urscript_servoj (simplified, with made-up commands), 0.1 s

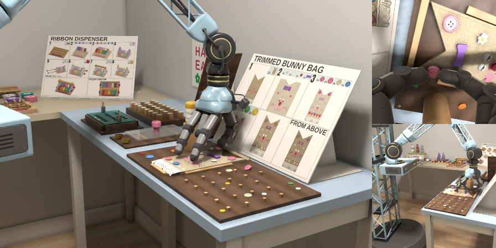R joints -20 49 -38 103 39 44 139, 712 -95 19, -4 -2 -100, -100 -5 4, 15, tips 0 -21 158, 30 117 163, 0 17 160, -30 116 163. Torso joints 476. Base. Camera -203 -1001 426, 64 72 -26, 75 -66 0
servoj([-0.3414, 0.8556, -0.6553, 1.7894, 0.6791, 0.7746, 2.4275])
rq_move(229)
set_thumb([0.000, -0.021, 0.158])
set_index([0.030, 0.117, 0.163])
set_middle([0.000, 0.017, 0.160])
set_ring([-0.030, 0.116, 0.163])
set_torso([0.476])
set_base([0.000, 0.000, 0.0000])

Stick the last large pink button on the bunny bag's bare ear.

servoj([-0.3417, 0.8576, -0.6518, 1.7936, 0.6824, 0.7683, 2.4251])
rq_move(234)
set_thumb([0.000, -0.021, 0.157])
set_middle([0.000, 0.016, 0.160])
set_ring([-0.030, 0.117, 0.163])
